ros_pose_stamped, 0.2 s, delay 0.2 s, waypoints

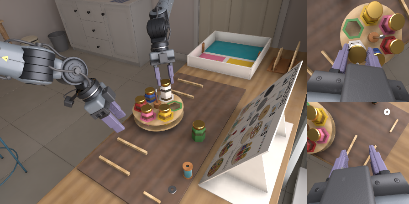R 224 -253 952, 33 26 -91, 61 -79 0, 50. L 202 41 916, 28 -29 -91, -72 -69 0, 42. Base. Camera 631 -571 1402, -50 61 -62, 82 57 -10
right_pose: {position: {x: 0.2245, y: -0.2530, z: 0.9521}, orientation: {x: -0.923, y: -0.318, z: -0.205, w: 0.070}}
right_gripper: {position: 0.0500}
left_pose: {position: {x: 0.2024, y: 0.0415, z: 0.9156}, orientation: {x: 0.900, y: -0.385, z: 0.189, w: 0.081}}
left_gripper: {position: 0.0416}
base: {forward: 0.0000, left: 0.0000, turn_left: 0.000}

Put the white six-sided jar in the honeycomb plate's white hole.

right_pose: {position: {x: 0.2249, y: -0.2531, z: 0.9520}, orientation: {x: -0.923, y: -0.318, z: -0.205, w: 0.070}}
left_pose: {position: {x: 0.2016, y: 0.0421, z: 0.9013}, orientation: {x: 0.900, y: -0.384, z: 0.190, w: 0.081}}
left_gripper: {position: 0.0287}
base: {forward: 0.0000, left: -0.0004, turn_left: 0.000}
